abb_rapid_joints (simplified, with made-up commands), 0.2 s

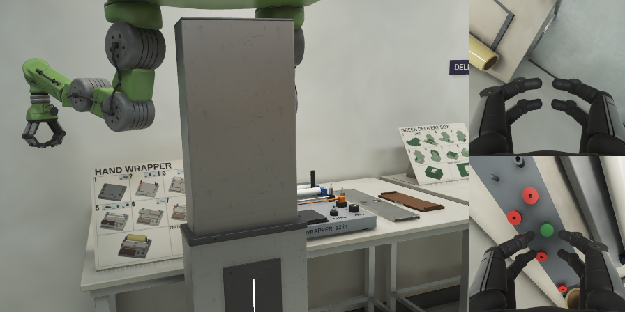R joints 10 18 39 38 141 116 -18, 593 -284 105, 0 -1 -100, -87 50 0, 36, tips 18 -26 147, 18 26 147, -18 26 147, -18 -26 146. L joints 35 16 78 18 120 147 30, 497 492 311, 0 0 -100, -57 82 0, 14, tips 18 15 131, 18 -15 131, -18 -15 130, -18 15 131. Torso joints 846. Base. Camera -947 273 462, 94 -29 -15, -30 -95 -4
T_ROB_R: MoveAbsJ [9.5,17.6,38.8,38.2,140.8,116.2,-18.5], v10, fine, tool0;
T_ROB_R: g_MoveTo 36.4;
T_ROB_R: Set_thumb [18.3,-26.2,146.6];
T_ROB_R: Set_index [18.4,26.1,146.6];
T_ROB_R: Set_middle [-18.4,26.2,146.6];
T_ROB_R: Set_ring [-18.4,-26.0,146.4];
T_ROB_L: MoveAbsJ [35.4,16.4,78.5,17.5,120.4,147.2,29.6], v10, fine, tool0;
T_ROB_L: g_MoveTo 13.7;
T_ROB_L: Set_thumb [18.4,15.0,130.5];
T_ROB_L: Set_index [18.4,-14.7,130.5];
T_ROB_L: Set_middle [-18.4,-14.6,130.4];
T_ROB_L: Set_ring [-18.4,15.2,130.6];
Set_torso [846.2];
Set_base [0.0,0.0,0.0];

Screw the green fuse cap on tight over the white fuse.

T_ROB_R: MoveAbsJ [9.5,18.2,37.3,38.7,141.2,115.4,-18.0], v60, fine, tool0;
T_ROB_R: g_MoveTo 36.9;
T_ROB_R: Set_thumb [18.3,-26.5,146.6];
T_ROB_R: Set_index [18.4,26.5,146.7];
T_ROB_R: Set_middle [-18.4,26.1,146.1];
T_ROB_R: Set_ring [-18.4,-26.4,146.4];
T_ROB_L: MoveAbsJ [35.3,17.1,79.2,16.4,119.8,148.0,29.0], v30, fine, tool0;
T_ROB_L: Set_thumb [18.4,15.3,130.5];
T_ROB_L: Set_index [18.4,-14.5,130.4];
T_ROB_L: Set_middle [-18.4,-14.7,130.3];
T_ROB_L: Set_ring [-18.4,15.3,130.5];
Set_torso [839.7];
